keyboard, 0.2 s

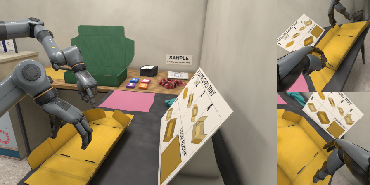R -211 341 501, -11 99 1, 99 11 -6, 91, tips 17 -7 124, 29 100 125, 6 100 125, -17 101 121. L -230 339 777, -1 100 0, -78 -1 63, 0, tips 35 -73 100, 30 -110 121, 6 -39 68, -13 -37 61. Base. Camera 444, 0 35 93, 100 -1 0

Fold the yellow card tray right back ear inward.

R> r1 x1 L> z56 thumb -9 55 15 index 0 3 1 middle 0 -43 47 ring -1 -29 53
